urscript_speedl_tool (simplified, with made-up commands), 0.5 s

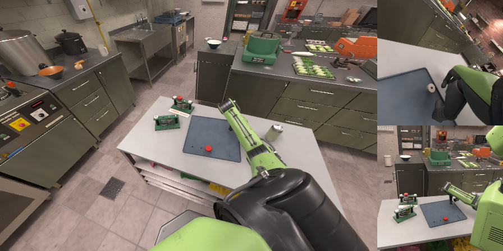R 300 610 503, 5 98 -17, 96 0 27, 19, tips 16 23 107, 17 72 108, 7 43 74, -10 40 66. Head -28 49. Camera 633, 0 75 66, 100 0 0

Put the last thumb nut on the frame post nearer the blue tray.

speedl(in_tool([0.004, 0.003, 0.008, 0.00, 0.00, -0.04]), a=5)
rq_move(203)
set_thumb([0.000, 0.000, 0.000])
set_index([0.000, 0.000, 0.000])
set_middle([0.000, 0.000, 0.000])
set_ring([0.000, 0.000, 0.000])
set_head([0.00, 0.00])
